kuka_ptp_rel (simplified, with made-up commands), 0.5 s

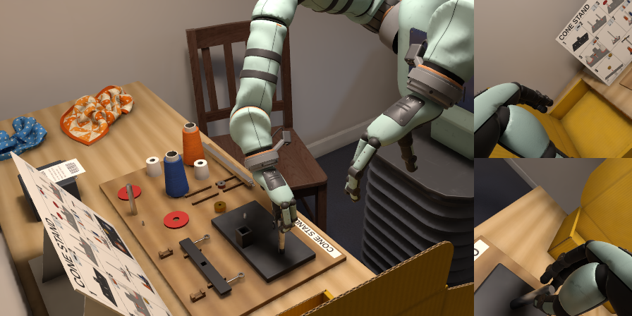R joints 125 21 -143 84 34 33 62, 503 26 107, 1 1 -100, 6 100 1, 12, tips 13 25 104, 20 50 105, 5 48 104. L joints 89 84 -52 113 113 -101 83, 498 272 360, 0 0 -100, -100 0 0, 81, tips 13 10 103, 18 -89 104, 3 -90 105. Torso joints 240. Base. Camera 892 671 747, -36 -76 -54, -88 46 -6

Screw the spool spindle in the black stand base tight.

R: PTP_REL {A1 -14.95, A2 -7.36, A3 16.44, A4 -35.93, A5 -61.79, A6 56.26, A7 -30.75}
R: GRIP(10.1)
R: SET_thumb({thumb_x -0.6, thumb_y -2.4, thumb_z 1.2})
R: SET_index({index_x 0.1, index_y -2.8, index_z 1.1})
R: SET_middle({middle_x 0.0, middle_y 2.5, middle_z 1.4})
L: PTP_REL {A1 -0.02, A2 0.38, A3 0.97, A4 0.21, A5 0.74, A6 -0.74, A7 0.19}
SET_torso({t1 -3.0})
